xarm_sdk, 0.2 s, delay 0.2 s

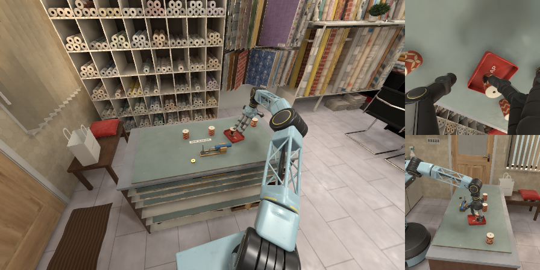R 887 -424 963, 8 10 -99, -55 84 4, 67, tips 0 -46 176, 30 125 157, 0 44 178, -30 122 159. Base. Camera 22 180 1692, 74 -20 -64, -27 -96 0
arm.set_servo_cartesian([886.8, -424.3, 963.5, 177.8, 7.0, -147.1])
arm.set_gripper_position(376)
arm.move_thumb(0.0, -46.4, 175.6)
arm.move_index(30.3, 124.9, 156.8)
arm.move_middle(0.0, 44.2, 178.1)
arm.move_ring(-30.3, 122.3, 159.2)
base.move(0.0, 0.0, 0.0)

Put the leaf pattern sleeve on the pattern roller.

arm.set_servo_cartesian([876.6, -473.9, 963.5, 177.8, 10.5, -162.7])
arm.set_gripper_position(382)
arm.move_thumb(0.0, -47.3, 175.6)
arm.move_index(30.3, 124.4, 157.3)
arm.move_middle(0.0, 45.3, 178.1)
arm.move_ring(-30.3, 125.1, 156.4)
